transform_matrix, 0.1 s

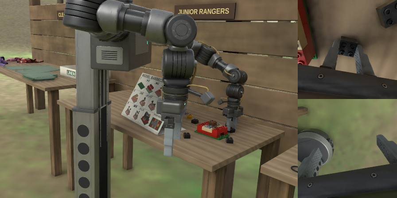R 396 -595 253, 0 0 -100, 0 -100 0, 110. L 567 301 23, 0 0 -100, 70 71 0, 31. Base. Camera 516 -1319 541, -25 94 -23, 97 26 3
right matrix: 1.000 -0.004 -0.002 0.396 -0.004 -1.000 0.001 -0.595 -0.002 -0.001 -1.000 0.253; gripper: 0.110
left matrix: -0.709 0.705 0.001 0.567 0.705 0.709 0.002 0.301 0.001 0.003 -1.000 0.023; gripper: 0.031
base: 0.000 0.000 0.000

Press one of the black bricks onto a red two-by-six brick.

left matrix: -0.710 0.705 0.002 0.568 0.705 0.710 0.002 0.301 0.000 0.003 -1.000 0.026; gripper: 0.000
